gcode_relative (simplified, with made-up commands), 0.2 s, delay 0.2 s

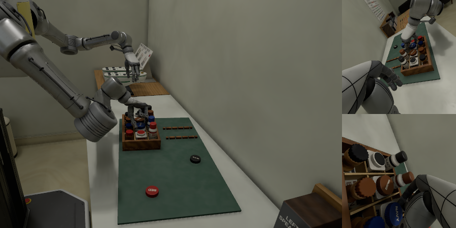R 551 -59 89, 16 -39 -91, 92 39 0, 30, tips 13 17 134, 16 77 136, 7 48 68, -11 47 61. L 573 310 211, 0 0 -100, -34 94 0, 60, tips 12 -13 134, 26 -89 136, 7 -89 135, -11 -44 71. Base. Camera 310 -1050 636, 33 84 -43, 94 -34 7

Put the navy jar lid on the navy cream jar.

T1 G91 G1 X-0.6 Y0.3 Z4.5 A0.0 B0.1 C5.5 S38.6
T1 M100 (thumb) -1.0 -3.1 -0.2
T1 M100 (index) 0.0 6.3 0.1
T1 M100 (middle) 0.0 -1.0 6.6
T1 M100 (ring) 0.0 -2.0 6.1
T2 G91 G1 X0.0 Y0.0 Z0.0 A0.0 B0.0 C0.0 S59.8
